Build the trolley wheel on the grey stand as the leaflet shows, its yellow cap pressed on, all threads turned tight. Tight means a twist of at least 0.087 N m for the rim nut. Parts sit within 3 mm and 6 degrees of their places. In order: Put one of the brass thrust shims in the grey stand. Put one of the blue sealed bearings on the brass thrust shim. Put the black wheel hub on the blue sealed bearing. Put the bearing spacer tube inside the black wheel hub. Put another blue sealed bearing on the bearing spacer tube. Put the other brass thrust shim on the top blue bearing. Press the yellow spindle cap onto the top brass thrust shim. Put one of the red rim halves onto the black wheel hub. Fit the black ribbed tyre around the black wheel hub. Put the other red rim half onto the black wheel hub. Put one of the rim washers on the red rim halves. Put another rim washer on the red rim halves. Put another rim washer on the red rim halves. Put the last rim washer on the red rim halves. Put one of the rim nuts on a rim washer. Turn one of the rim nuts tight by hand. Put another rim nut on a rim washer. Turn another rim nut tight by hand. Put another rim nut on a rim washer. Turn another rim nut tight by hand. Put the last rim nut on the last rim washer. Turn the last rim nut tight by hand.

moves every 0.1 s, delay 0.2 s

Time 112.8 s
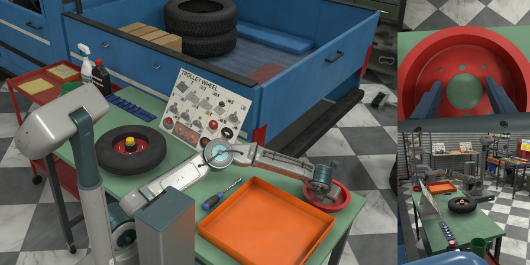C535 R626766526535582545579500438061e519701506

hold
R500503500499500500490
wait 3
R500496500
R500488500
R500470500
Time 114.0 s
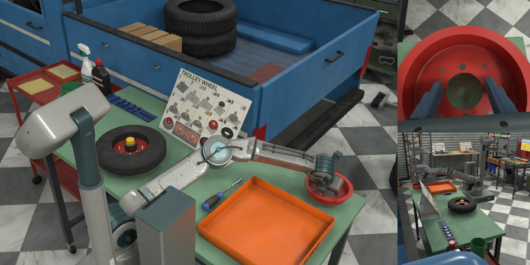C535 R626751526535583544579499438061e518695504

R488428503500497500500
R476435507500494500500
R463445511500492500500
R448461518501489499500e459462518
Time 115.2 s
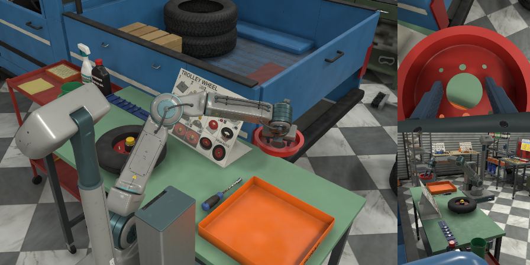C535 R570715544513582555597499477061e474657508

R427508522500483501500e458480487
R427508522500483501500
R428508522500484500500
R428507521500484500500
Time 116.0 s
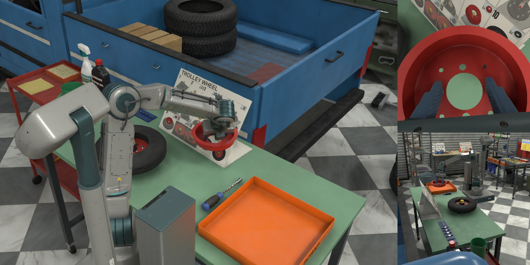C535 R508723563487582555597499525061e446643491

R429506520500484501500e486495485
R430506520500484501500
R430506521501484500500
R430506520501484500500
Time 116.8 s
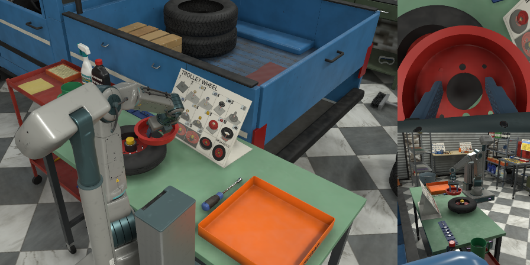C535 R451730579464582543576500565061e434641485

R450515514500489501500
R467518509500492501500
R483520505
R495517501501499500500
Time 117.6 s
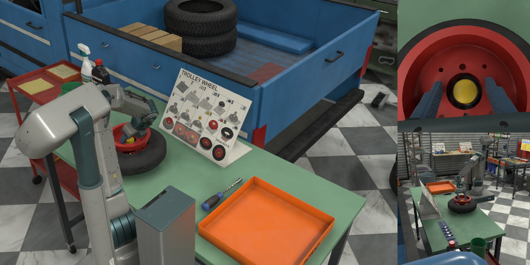C535 R432743584458582538566499575061e426646495

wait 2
R501499499
R501500499501499501500
R501502499
R501504499
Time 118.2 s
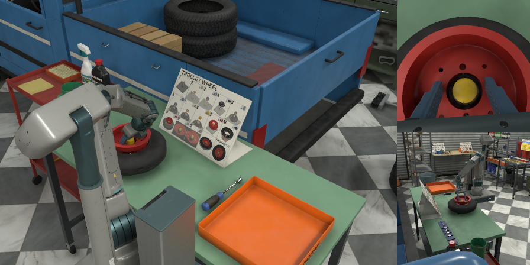C535 R432743584457582538566499575061e426646495

R501506499
R500507499
R500508499
R500509499
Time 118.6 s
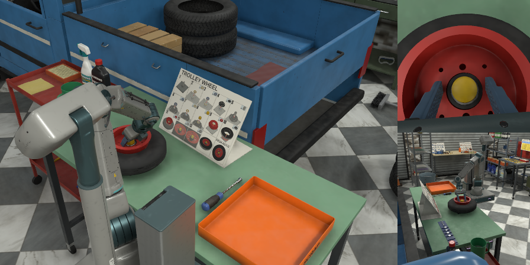C535 R432747584457582538565499576061e426647497

R501508499
R501507499
R500506499
R500506499
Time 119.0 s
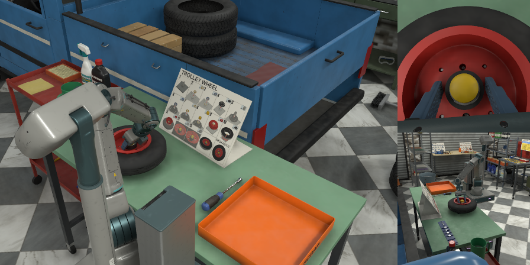C535 R432750584457582538565499576061e425648500

R500503499
hold
hold
R500500499500500500510
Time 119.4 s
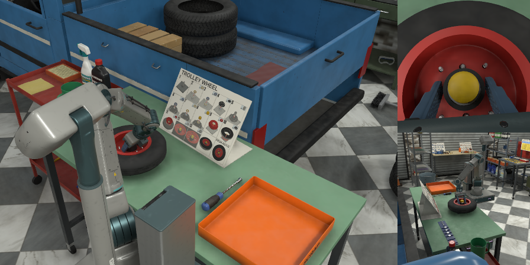C535 R432752584457582538565499576061e425649501

hold
hold
R499499501
R499496501
R500492501500500500492
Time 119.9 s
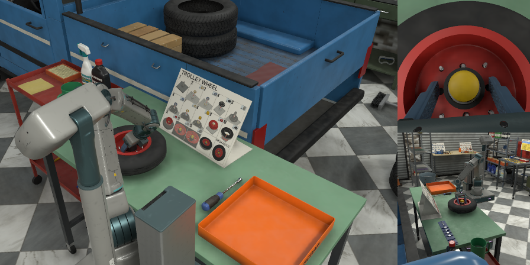C535 R432752584457582538565499576071e425649501

R501492500
hold
hold
hold
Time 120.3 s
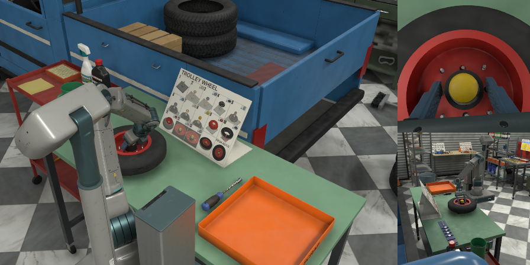C535 R432749584457582538565500576063e426648499

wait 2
R500495500
R500489500
R500478500e500494487
R500471500e501492483
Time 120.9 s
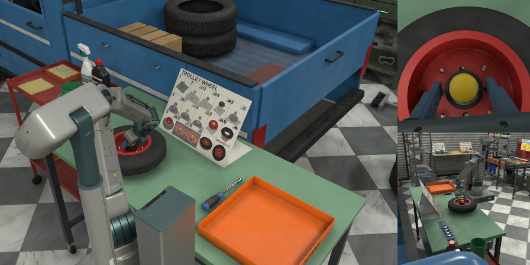C535 R432747584456582538565500576063e426647498

R500469500
R500473500
R500482500
R500488500
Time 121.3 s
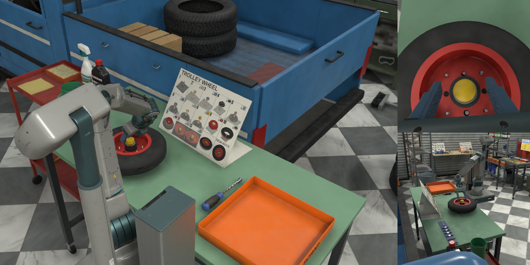C535 R432737584457582538565499576063e427644492

hold
hold
hold
R500500500 B501500502
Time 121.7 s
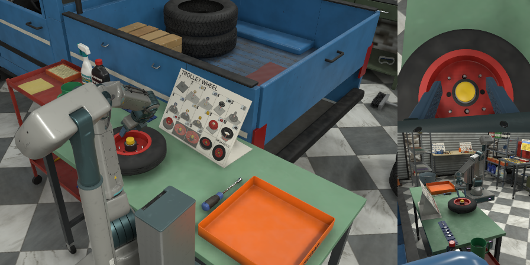C535 R432733584457582538565499576063e428643490

B507500509
B519500524
B533501541
R497501501 B545502557
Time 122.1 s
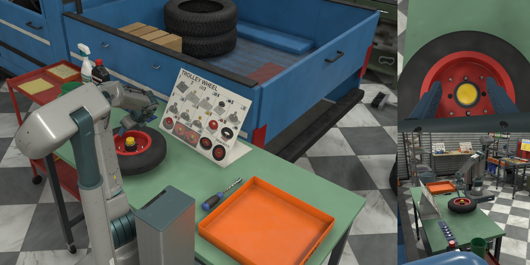C535 R427733585456582537564500577063e425643491

R497501500 B554503568
B559504573
R498500500 B561504575
B558504571
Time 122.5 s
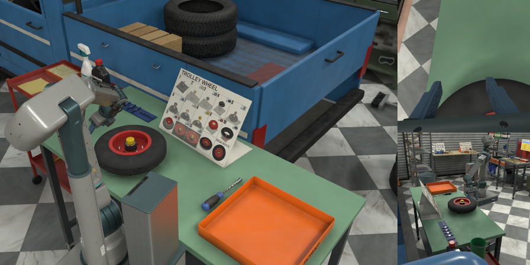C535 R379733589449582527546500589063e400643496

B552503563
B542503552
R502499500 B530502536
B516501519
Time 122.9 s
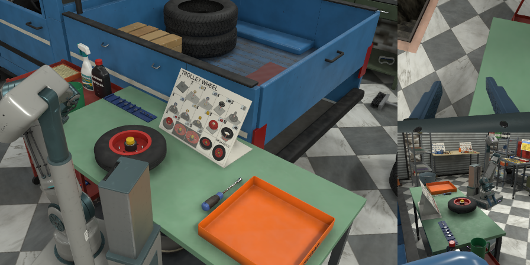C535 R342733586446582519532500595063e374643497

R503499500 B510501502
R504499501 B515501498
B530501498
B545501499
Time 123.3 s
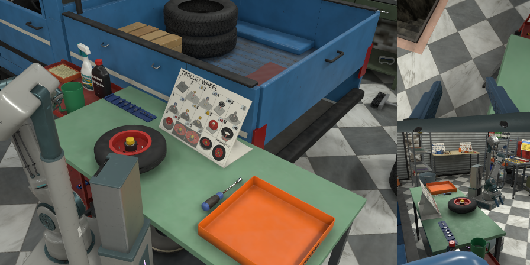C535 R333732585445582517529500596063e367643497

B557500497
B562500497
B562500498
B557500500
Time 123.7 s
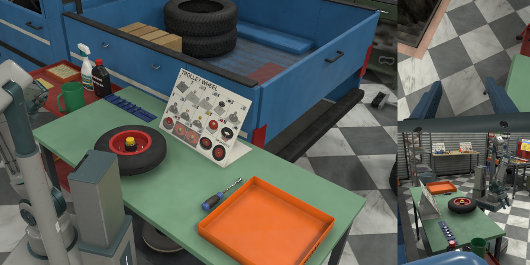C535 R312733590445582517529500596063e347643502

B549500499
B536500499
B521500499
B508500498
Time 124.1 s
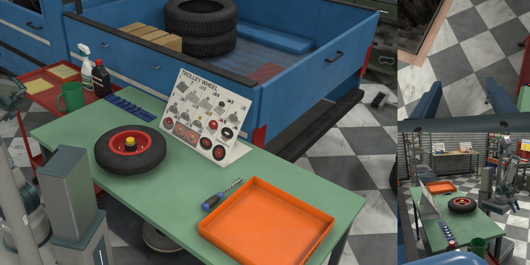C535 R292733595445582517529500596063e327643507

B503500493
B504500486
B508500476
B512500466
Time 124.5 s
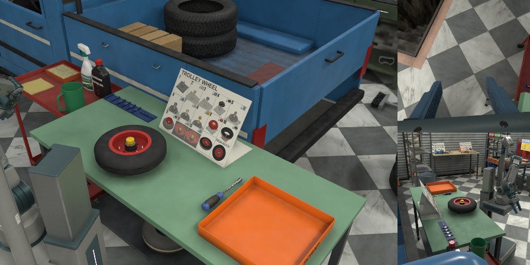C535 R293733598446582519532499595063e325643509

B516500457
B519499448
R501500501 B522499440
R501500501500501500500 B524499433
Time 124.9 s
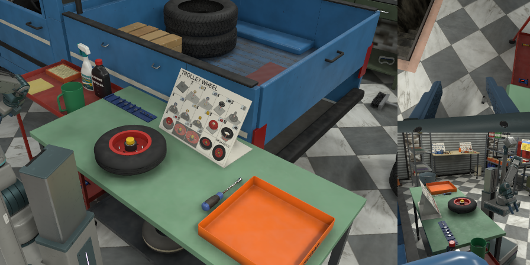C535 R300733606448582524541500591063e322643515

B526498428
B528498421
R501500500 B529498416
B531497414
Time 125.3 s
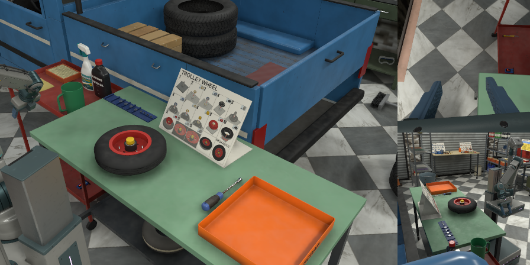C535 R316733620454582534559499581063e320643526

B532497410
B533497409
B532497410
R501500500 B532497410
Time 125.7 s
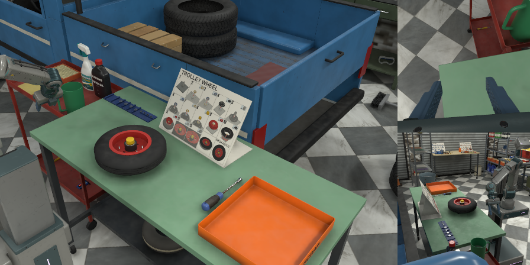C535 R340733633463582544576500565063e321643540

B532497411
B532497413
B531497416
B529497421
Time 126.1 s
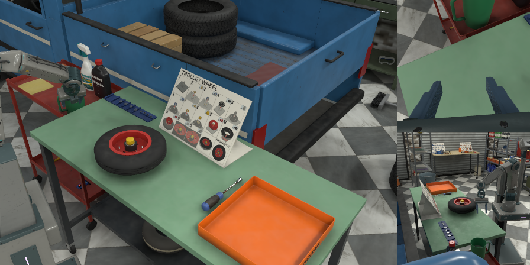C535 R370733640477582553591500541063e325643554

B527497427
R499500500 B525498433
B523498439
B521498446
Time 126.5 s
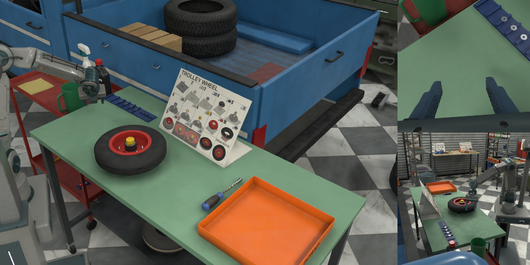C535 R390733639487582556597500523063e331643565

B518498452
B515498461
B512499469
R499500500 B508499478
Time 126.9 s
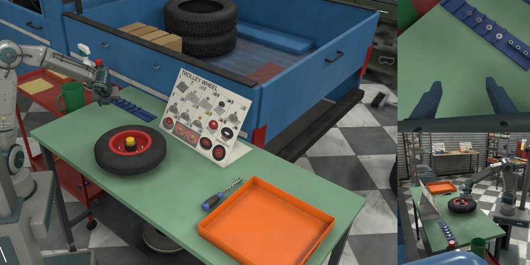C535 R405733637495582557600500509063e337643572

B505499486
R499499500500499500500
hold
hold
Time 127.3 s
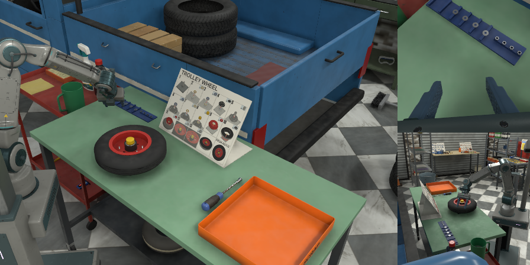C535 R409733636497582558600500506063e338643574

R500499500500500500462 B500500500
R499493503499497500500
R498488508498493500500
R496489519495482499500
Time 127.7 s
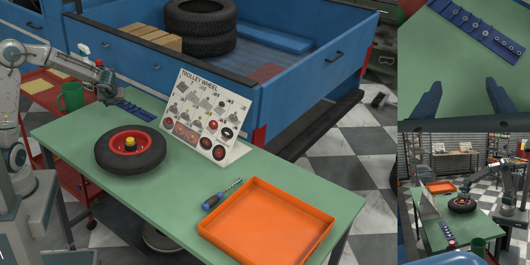C535 R409731637495582557600500508063e338643574

R494494531492471498500
R493501540489463496500
R492506542489461495500
R492509542489460493500
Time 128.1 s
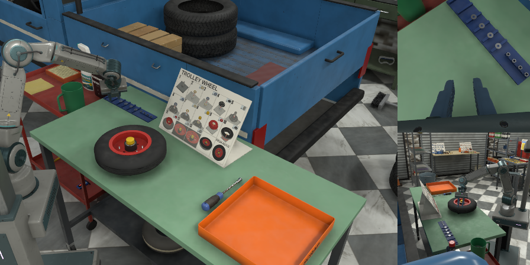C535 R407729649479589540588499548025e343649585

R494510543491459492500
R496510543492459490500
R497509543494459489500
R497508544495459488500
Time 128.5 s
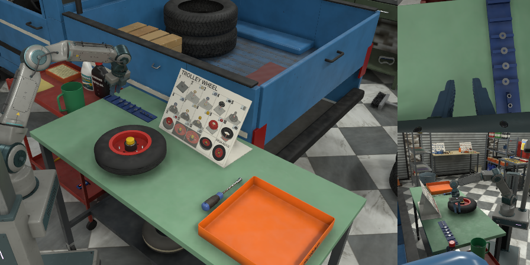C535 R404733667474596514547500588025e350664603

R498508545497459488500
R498510546499459488500
R499513545501461488500
R499525541502465489500
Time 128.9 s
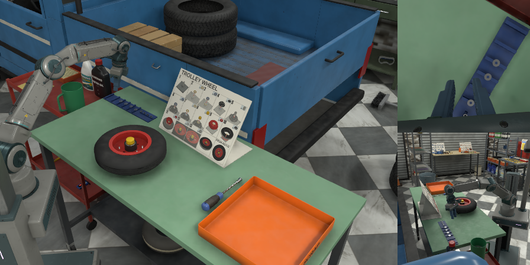C535 R403736682485599499498501600025e355681615

R499537535503470490500
R499543524503480494500
R500539513502490497500
R501529504501497499500
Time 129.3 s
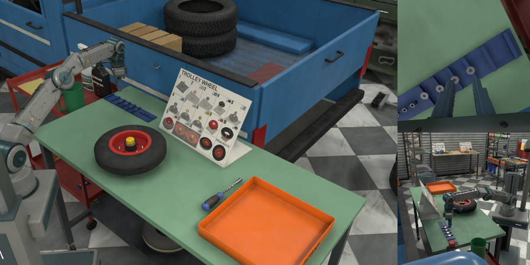C535 R403750697499600498457501590025e357696623

R500519502501499499500
R499508500
hold
R501500500
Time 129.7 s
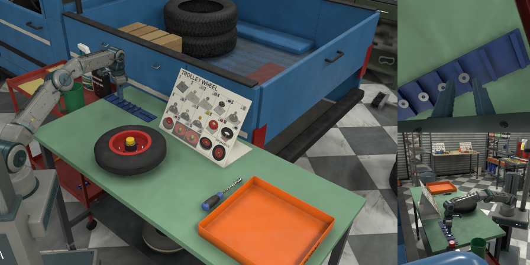C535 R403759698500600499454501589025e355697624

hold
hold
hold
R500503500
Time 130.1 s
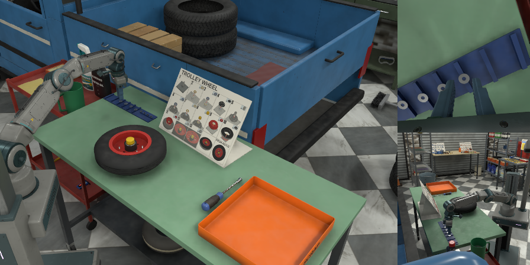C535 R403759698500600499454501589025e355697624

R500508500
R499512500
R500512499e495503503
R500510500
R500507500
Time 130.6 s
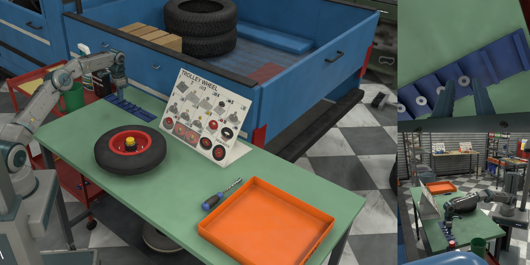C535 R403762698500600499454501589025e354698625

hold
R500501500
hold
R500500500500500500487
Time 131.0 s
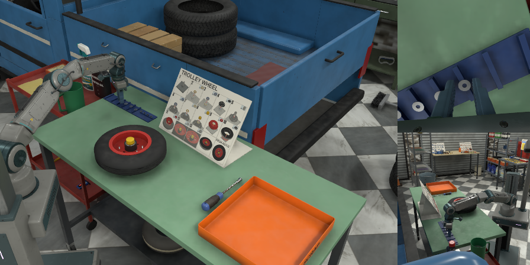C535 R403765698500600499454501589025e353699625

hold
R500500499
hold
hold
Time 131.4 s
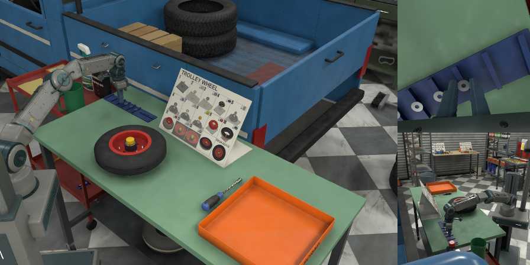C535 R403765698500600499453501589016e353699625

hold
R500491498
R500482495
R503466480500502500500
R505461464
R508465448500502500500
